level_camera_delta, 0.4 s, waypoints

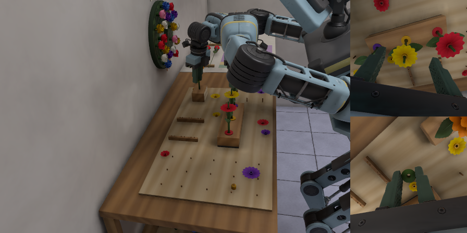R 36 581 1227, -10 99 8, 64 0 77, 22. L 180 509 1032, 0 100 1, -69 1 -72, 71. Base. Camera 1545, -5 53 85, 99 10 0

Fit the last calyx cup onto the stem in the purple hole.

R625440447500442499494 L548494444500538500500 B500500500
